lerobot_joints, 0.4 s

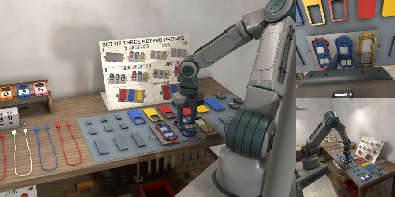R joints -97 -45 -115 127 -60 49 50, 394 -206 45, 0 -1 -100, -48 -88 1, 43. Torso joints 530. Base. Camera -242 778 716, 58 -68 -44, -76 -65 2
{"j1.pos": -96.6, "j2.pos": -45.1, "j3.pos": -114.7, "j4.pos": 127.1, "j5.pos": -59.8, "j6.pos": 48.9, "j7.pos": 50.5, "grip.pos": 39, "t1.pos": 530.2, "forward.pos": 0.0, "left.pos": 0.0, "turn_left.pos": 0.0}

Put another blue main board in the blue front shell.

{"j1.pos": -97.8, "j2.pos": -45.7, "j3.pos": -115.5, "j4.pos": 127.3, "j5.pos": -60.6, "j6.pos": 48.2, "j7.pos": 51.8, "grip.pos": 37, "t1.pos": 530.2, "forward.pos": -0.3, "left.pos": 0.0, "turn_left.pos": 0.0}
